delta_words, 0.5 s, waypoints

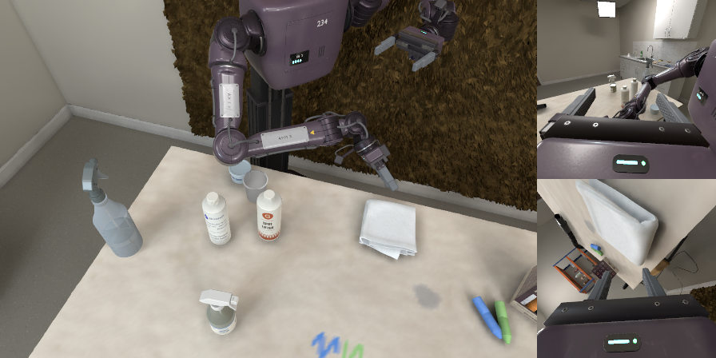R 359 820 647, 55 56 -61, 11 68 72, 56. L 341 529 843, -76 7 -64, -63 9 77, 110. Camera 928, 0 78 63, 100 0 0

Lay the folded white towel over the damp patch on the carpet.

R right 7 down 6 near 1 cw 3 L left 1 tipaway 0
